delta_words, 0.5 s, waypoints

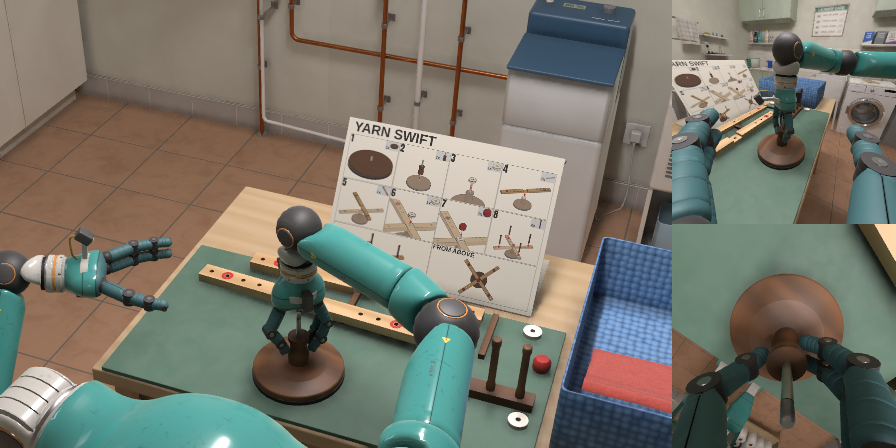R -41 1146 1304, -1 100 0, 91 1 42, 30, tips 0 -24 146, 12 23 147, -12 23 147. L -257 994 1287, 99 7 10, 10 0 -100, 126, tips 0 75 145, 12 -74 147, -12 -74 147. Base. Camera 1225, 1 57 82, 100 -2 0

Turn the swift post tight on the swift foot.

R right 2 tipaway 1 ccw 63 open 1t500500500i500499500m500500500 B500500500
